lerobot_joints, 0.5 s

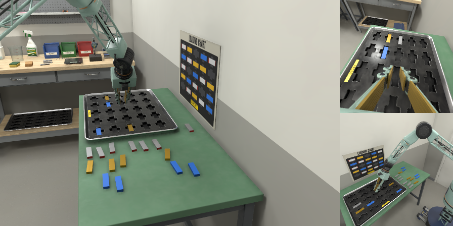R joints -38 53 92 70 29 -113, 702 732 85, 1 59 -81, 100 1 1, 26. Torso joints 227. Base. Camera 535 -812 651, 26 88 -39, 96 -28 0
{"j1.pos": -38.5, "j2.pos": 52.7, "j3.pos": 91.6, "j4.pos": 69.8, "j5.pos": 29.2, "j6.pos": -113.2, "grip.pos": 15, "t1.pos": 227.0, "forward.pos": 0.0, "left.pos": 0.0, "turn_left.pos": 0.0}

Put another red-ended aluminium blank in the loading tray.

{"j1.pos": -31.5, "j2.pos": 48.9, "j3.pos": 101.8, "j4.pos": 73.4, "j5.pos": 31.4, "j6.pos": -125.7, "grip.pos": 15, "t1.pos": 227.0, "forward.pos": 0.0, "left.pos": 0.0, "turn_left.pos": 0.0}
